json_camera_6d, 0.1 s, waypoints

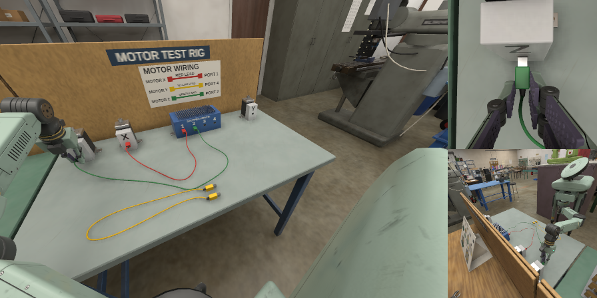R -584 36 600, -25 57 78, 89 -19 42, 17. Base. Camera 1340, 0 -78 -62
{"arm": {"position": [-0.584, 0.036, 0.600], "rotation": [-0.387, -0.802, 0.455, 0.887, -0.189, 0.422], "gripper": 0.017}, "base": [0.000, 0.000, 0.000]}

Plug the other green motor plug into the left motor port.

{"arm": {"position": [-0.587, 0.033, 0.605], "rotation": [-0.398, -0.797, 0.454, 0.884, -0.200, 0.424], "gripper": 0.000}, "base": [0.000, 0.000, -0.001]}
